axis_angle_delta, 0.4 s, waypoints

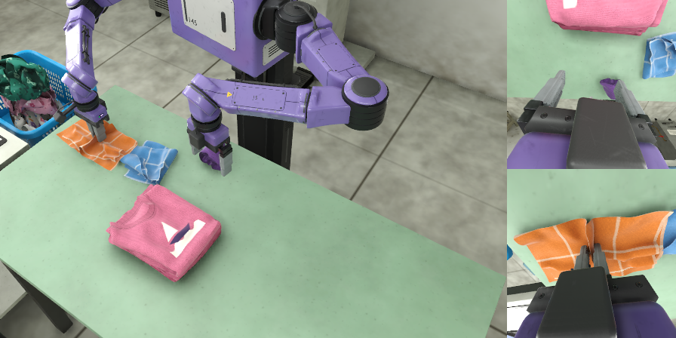R 437 -197 813, 1 0 -100, -10 100 0, 13. L 367 232 963, 0 0 -100, -2 -100 0, 94. Base. Camera 878 828 1835, -48 -43 -76, -66 75 0

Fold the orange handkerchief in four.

right position: 0.0 -0.1 -0.4; rotation: -0.54 0.84 0.01 0.3; gripper: 0.8
left position: 0.1 0.0 0.0
base: 0.0 0.0 0.0
